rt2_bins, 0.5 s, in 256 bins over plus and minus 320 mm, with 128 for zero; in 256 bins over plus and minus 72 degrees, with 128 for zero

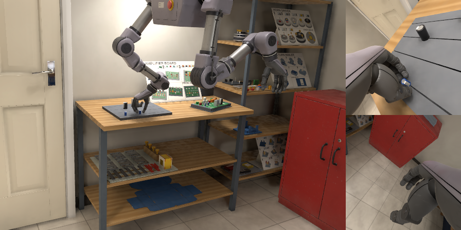R 313 -288 283, -21 -5 -98, 98 0 -21, 60, tips 15 9 125, 24 84 126, 5 84 125, -14 85 122, -36 84 110. L -15 370 36, -1 0 -100, 88 -47 -1, 20, tips 15 -29 124, 22 -64 125, 5 -65 125, -11 -40 66, -27 -38 59. Base. Camera -836 -1377 564, 49 83 -27, 87 -50 6

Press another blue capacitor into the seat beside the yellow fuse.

0 128 128 128 128 128 128 95 128 128 128 128 128 128 128 128 128 128 128 128 128 128 128 128 128 128 128 128 128 226 128 126 128 128 129 128 128 130 128 128 128 128 128 128 128 128 128 128
